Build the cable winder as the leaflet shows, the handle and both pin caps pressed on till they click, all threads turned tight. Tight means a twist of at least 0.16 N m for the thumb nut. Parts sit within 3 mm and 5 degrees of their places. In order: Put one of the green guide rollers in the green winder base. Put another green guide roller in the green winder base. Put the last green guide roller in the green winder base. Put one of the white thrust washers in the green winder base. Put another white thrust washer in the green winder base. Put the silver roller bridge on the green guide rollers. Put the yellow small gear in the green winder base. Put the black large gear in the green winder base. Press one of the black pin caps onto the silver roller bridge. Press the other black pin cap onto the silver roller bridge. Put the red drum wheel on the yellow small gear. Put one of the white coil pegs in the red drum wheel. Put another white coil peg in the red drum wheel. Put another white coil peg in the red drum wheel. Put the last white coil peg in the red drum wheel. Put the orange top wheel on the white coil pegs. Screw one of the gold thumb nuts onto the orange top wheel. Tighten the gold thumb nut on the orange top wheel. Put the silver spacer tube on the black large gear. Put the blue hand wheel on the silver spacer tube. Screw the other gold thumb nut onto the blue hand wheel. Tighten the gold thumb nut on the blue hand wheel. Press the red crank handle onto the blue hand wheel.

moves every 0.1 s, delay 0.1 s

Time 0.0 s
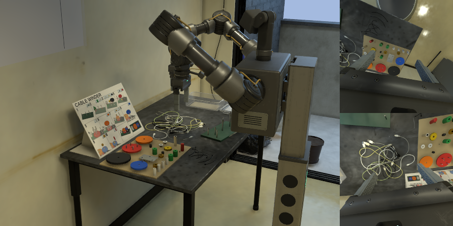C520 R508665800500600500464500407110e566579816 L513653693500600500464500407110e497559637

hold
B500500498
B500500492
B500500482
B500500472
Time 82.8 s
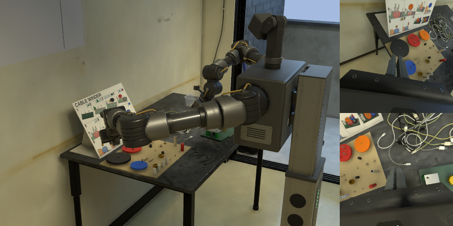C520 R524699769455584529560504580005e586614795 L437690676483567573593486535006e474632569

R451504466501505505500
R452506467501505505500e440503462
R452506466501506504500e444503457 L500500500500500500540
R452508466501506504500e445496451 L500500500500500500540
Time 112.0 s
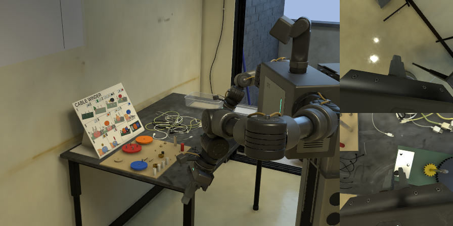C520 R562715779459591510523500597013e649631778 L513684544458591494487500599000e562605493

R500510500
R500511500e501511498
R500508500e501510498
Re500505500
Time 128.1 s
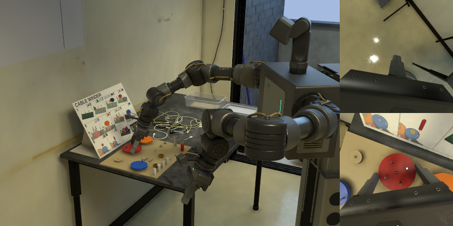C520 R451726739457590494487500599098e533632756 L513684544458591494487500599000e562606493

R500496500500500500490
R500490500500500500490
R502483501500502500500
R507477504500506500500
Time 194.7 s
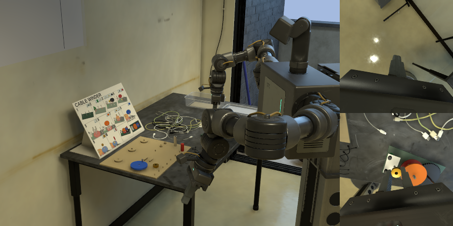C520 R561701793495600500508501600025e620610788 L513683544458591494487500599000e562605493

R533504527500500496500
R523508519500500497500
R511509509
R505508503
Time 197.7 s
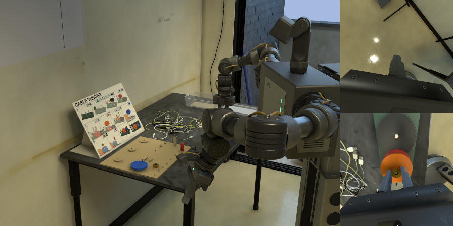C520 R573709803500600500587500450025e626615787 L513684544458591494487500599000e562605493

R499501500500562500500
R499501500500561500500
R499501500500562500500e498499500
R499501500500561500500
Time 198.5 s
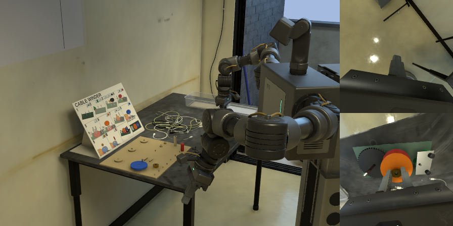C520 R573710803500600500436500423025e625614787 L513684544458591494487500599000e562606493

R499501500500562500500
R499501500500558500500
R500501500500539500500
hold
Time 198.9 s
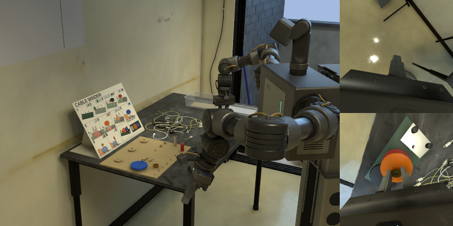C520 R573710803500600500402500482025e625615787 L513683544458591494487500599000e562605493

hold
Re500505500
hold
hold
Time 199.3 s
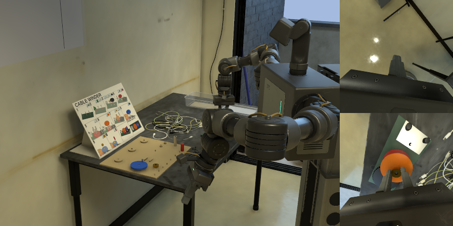C520 R573710803500600500401500489025e626616787 L513684544458591494487500599000e562605493

hold
R500501500500500500510
hold
hold
hold
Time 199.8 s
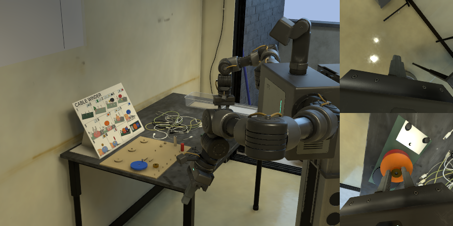C520 R573710803500600500401500490035e626617787 L513684544458591494487500599000e562605493

hold
R500499500
R500499500500488500500
R500500500500467500500
R500500500500450500500
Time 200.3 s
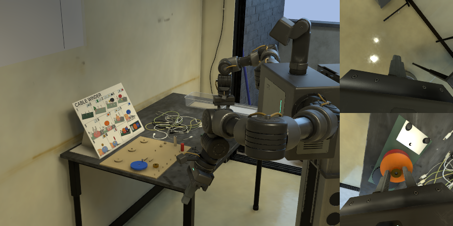C520 R573710803500600500402500480035e626616787 L513684544458591494487500599000e562605493

R500500500500443500500e498493500
R500500500500442500500
R500500500500441500500
R500500500500441500500e498492500
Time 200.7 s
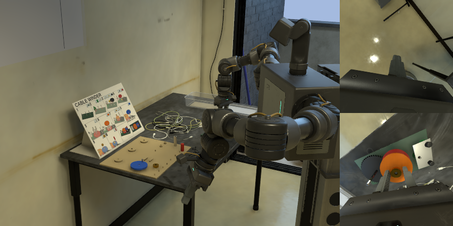C520 R573710803500600500435500424035e625614787 L513684544458591494487500599000e562606493

R500500500500442500500
R500500500500442500500
R500500500500442500500e497493500
R500499500500442500500
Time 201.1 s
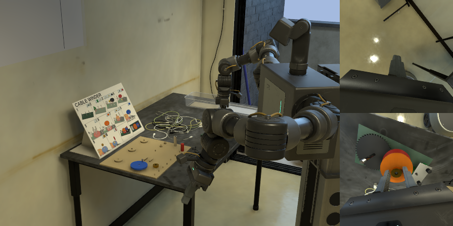C520 R573710803500600500517500402035e623610787 L513684544458591494487500599000e562605493

R500499500500441500500
R500500500500441500500e496494500
R500500500500442500500
R500500500500441501500
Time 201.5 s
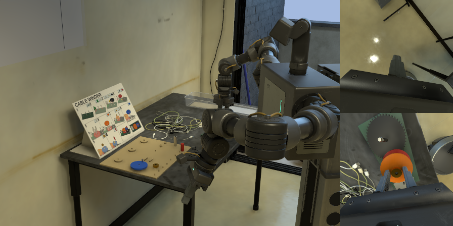C520 R573710803500600500576500435035e622608787 L513684544458591494487500599000e562605493

R500500500500442501500
R500500500500441500500e498492499
R500499500501442500500
R500500500500441500500
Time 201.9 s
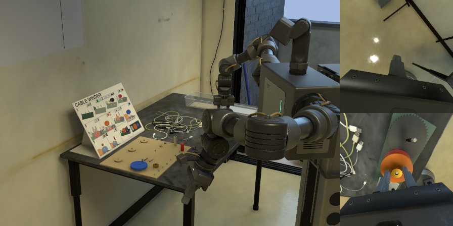C520 R573710803500600500600500508035e620605787 L513684544458591494487500599000e562605493

R500500500500442500500
R500500500500441500500e495495500
R500500500500441500500
R500500500500442501500
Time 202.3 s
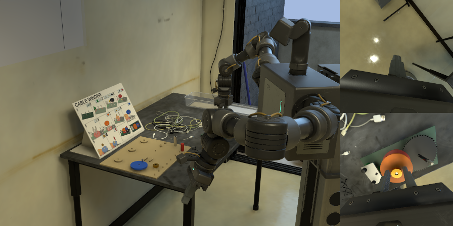C520 R573710803500600500565500576035e618602786 L513684544458591494487500599000e562605493

R500500500500442500500
R500499500500442500500
R500499500500441500500e495494499
R500500500500442500500
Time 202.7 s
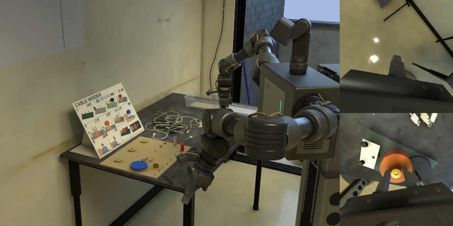C520 R573710803500600500492500600035e616599786 L513684544458591494487500599000e562605493

R500500500500441500500
R501500500500453500500
R501500499500474500500
hold
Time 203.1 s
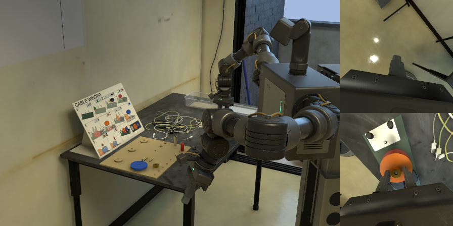C520 R573710803500600500426500568035e613596786 L513684544458591494487500599000e562605493

hold
R500499500500500500465
hold
R500500500
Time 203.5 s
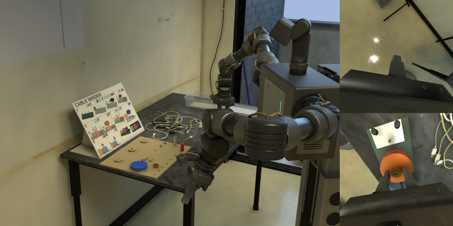C520 R573710803500600500422500562035e613596785 L513684544458591494487500599000e562605493

hold
hold
hold
R500500501500512500500
R500500501500533500500e506506501
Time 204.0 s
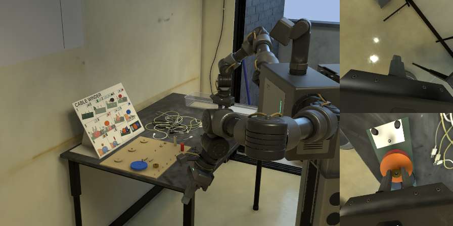C520 R573710803500600500422500563025e613596785 L513684544458591494487500599000e562605493

R500500501500551500500
R500500500500559500500
R500500500500559500500
R500500500500558500500e509508501
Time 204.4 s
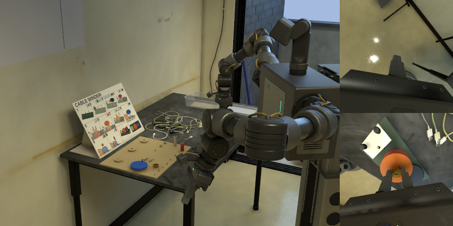C520 R573710803500600500467500595025e615598786 L513684544458591494487500599000e562605493

R500500500500559500500
R500500500500559500500
R500501500500559500500
R500501500500559500500e507509501
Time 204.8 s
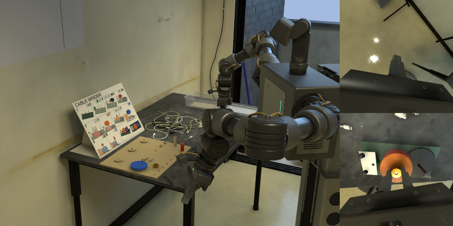C520 R573710803500600500544500590025e618601786 L513684544458591494487500599000e562605493

R500501500500559500500
R500501500500559500500
R500501500500559500500
R500501500500559500500e507508500
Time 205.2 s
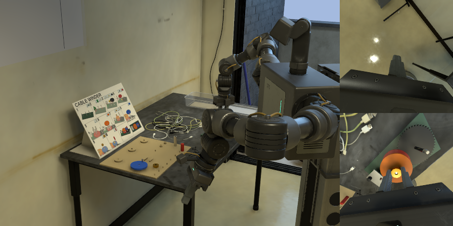C520 R573710803500600500595500532025e620604787 L513684544458591494487500599000e562605493

R499501500500559500500
R499501500500558500500
R499501500500559500500e503510501
R499501500500559500500
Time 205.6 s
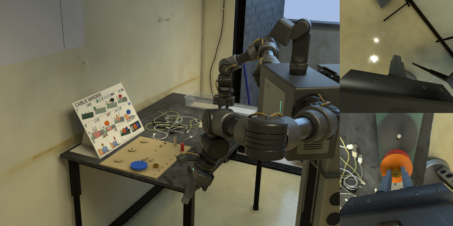C520 R573710803500600500584500447025e622608787 L513683544458591494487500599000e562605493

R499501500500559500500
R499501500500560500500
R499501500500559500500e504508500
R499501500500558500500
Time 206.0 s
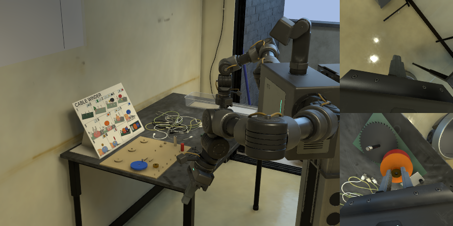C520 R573710803500600500530500405025e623610787 L513684544458591494487500599000e562605493

R499501500500559500500
R499501500500559500500e502508501
R499501500500559500500
R499501500500559500500e503511500
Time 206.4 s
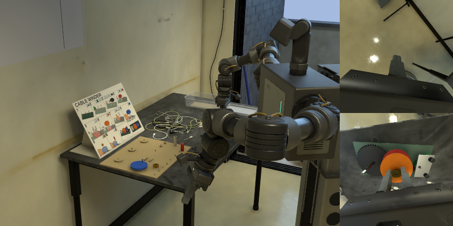C520 R573710803500600500445500416025e625613787 L513683544458591494487500599000e562605493

R499501501500559500500
R499501501500559500500
R499501501500547500500
R499501501500526500500
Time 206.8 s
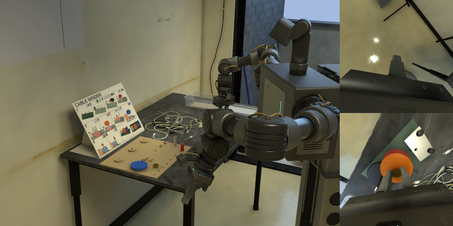C520 R573710803501600500402501479025e626617787 L513683544458591494487500599000e562605493

hold
R499501501500501500500
hold
hold
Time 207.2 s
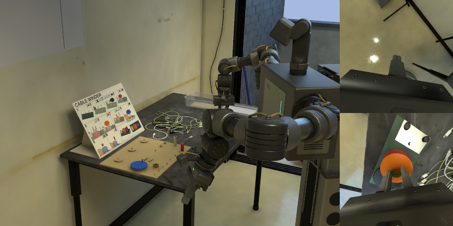C520 R573710803501600500400501493025e626617787 L513684544458591494487500599000e562605493

R499501501500499500510
hold
hold
hold
R501500500500496500500
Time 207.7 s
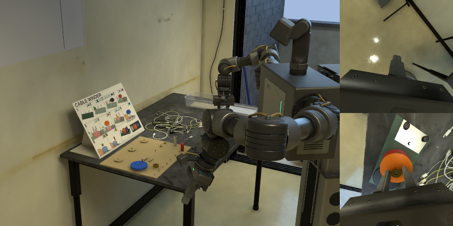C520 R573710803500600500400500493035e625617787 L513684544458591494487500599000e562606493

R501499499500478500500
R501499499500458500500e500496500
R500500500500445500500
R500500500500442500500
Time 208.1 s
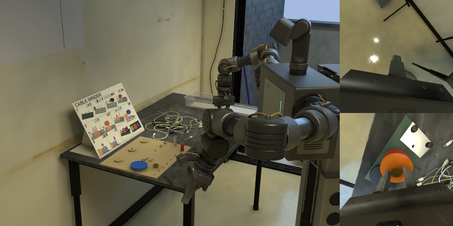C520 R573710803501600500406501467035e625616787 L513684544458591494487500599000e562605493

R500500500500441500500
R500499500500441500500e498493500
R500500500500442500500
R500500500500442500500
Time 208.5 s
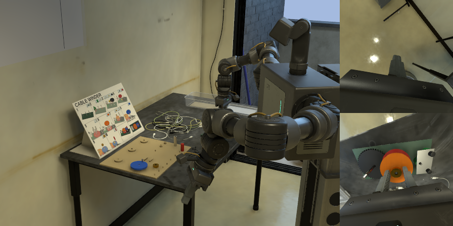C520 R573710803501600500466500406035e624612787 L513684544458591494487500599000e562605493

R500500500500442500500e496494500
R500499500500441500500
R500500500500442500500
R500500500500441500500
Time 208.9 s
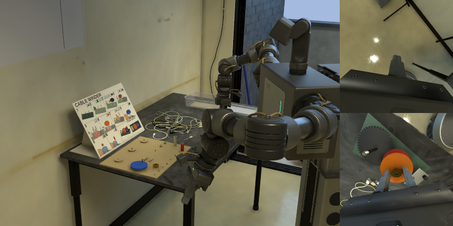C520 R573710803500600500542500409035e623609787 L513684544458591494487500599000e562605493

R500500500500441500500e496495500
R500500500500441500500
R500500500500442501500
R500500500500442501500
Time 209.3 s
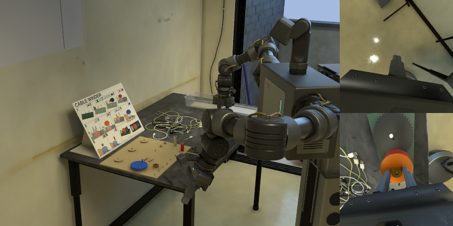C520 R573710803500600500590500457035e622607787 L513684544458591494487500599000e562605493

R500499500500442500500e498492499
R500499500500442500500
R500500500500441500500
R501500500500441500500
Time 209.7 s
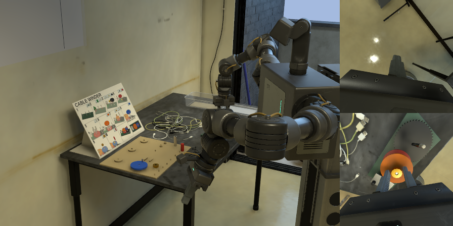C520 R573710803500600500591501542035e619603786 L513684544458591494487500599000e562605493

R500500499500441500500e496495500
R500499500500442500500
R500500500500442501500
R500500500500442501500
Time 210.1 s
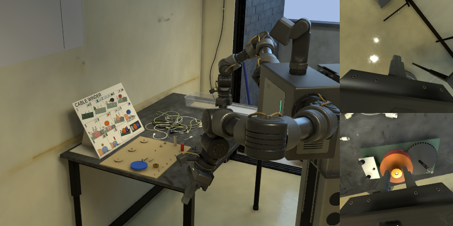C520 R573710803500600500535500594035e617600786 L513684544458591494487500599000e562605493

R500500500500441500500
R500499500500441500500e494494499
R500500500500442500500
R500500500500446501500
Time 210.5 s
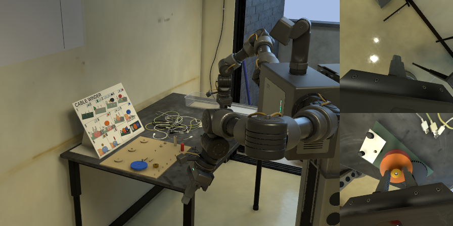C520 R573710803500600499467501594035e615598786 L513684544458591494487500599000e562605493

R501500500500464500500
R501500500500483500500 L500500500
hold
R500500500500500500465
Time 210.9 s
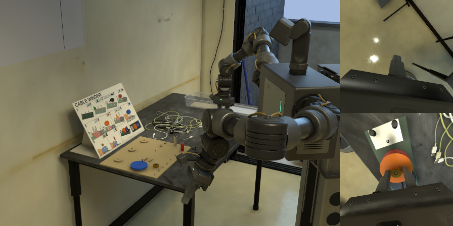C520 R573710803500600499424500565035e613596786 L513684544458591494487500599000e562605493

hold
hold
hold
hold
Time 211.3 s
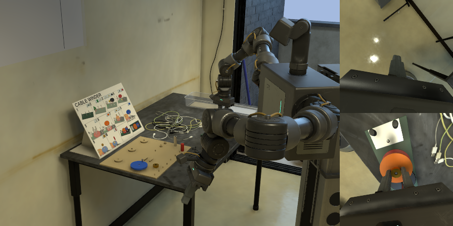C520 R573710803500600499424501565026e613596786 L513684544458591494487500599000e562605493

hold
R499500500500504500500
R499500500500522500500
R499500500500542500500e507506501
R499500500500555500500
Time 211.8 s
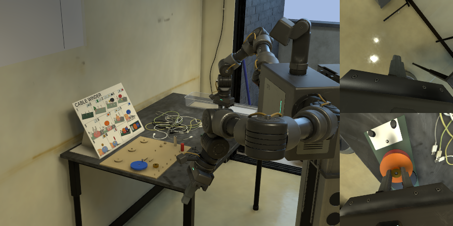C520 R573710803500600499437501577025e614597786 L513684544458591494487500599000e562605493

R499500500500559500500
R499500500500559500500
R499500500500559500500e508509501
R499500500500559500500
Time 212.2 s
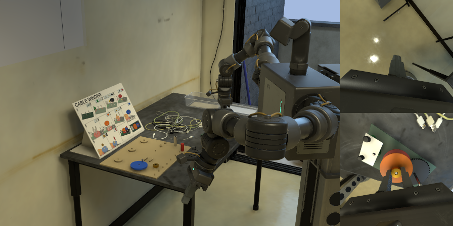C520 R573710803500600499499501600025e616599786 L513684544458591494487500599000e562605493

R499500500500559500500
R499500500500559500500
R499500501500559500500e506509501
R499500501500559500500
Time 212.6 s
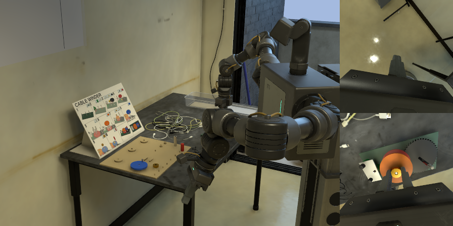C520 R573710803500600500570500572025e619602786 L513684544458591494487500599000e562605493

R499500501500560500500
R499500501500560500500
R499500501500560500500e504511501
R499500501500559500500
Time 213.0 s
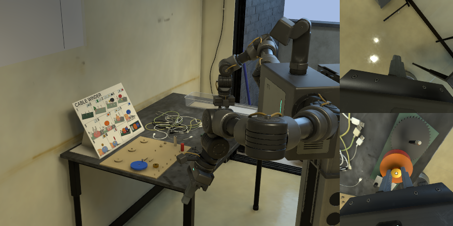C520 R573710803500600500600500491025e621606787 L513684544458591494487500599000e562605493

R499500501500559500500
R500500501500559500500
R500500501500559500500e505508500
R500500501500559500500
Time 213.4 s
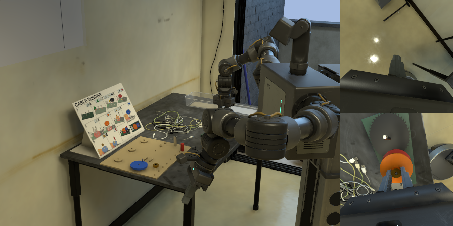C520 R573710803500600500572500431025e622608787 L513684544458591494487500599000e562605493

R500500501500559500500
R500500500500559500500e504508500
R500500500500559500500
R500500500500559500500
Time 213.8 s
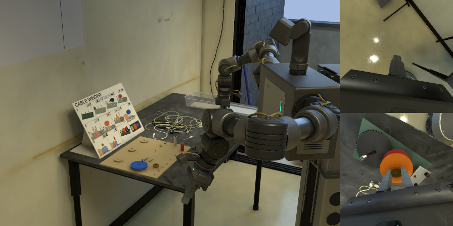C520 R573710803500600500501500400025e623611787 L513684544458591494487500599000e562605493

R500500500500559500500e504508500
R500500500500559500500
R500500500500559500500
R500500500500558500500e502510500
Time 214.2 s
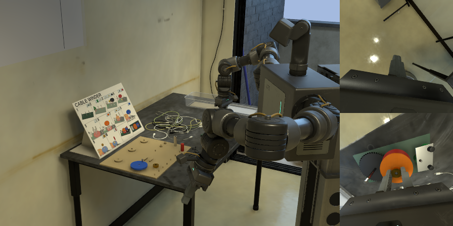C520 R573710803501600500430500429025e625614787 L513684544458591494487500599000e562606493

R500500500500555500500
R500500500500537500500
hold
hold
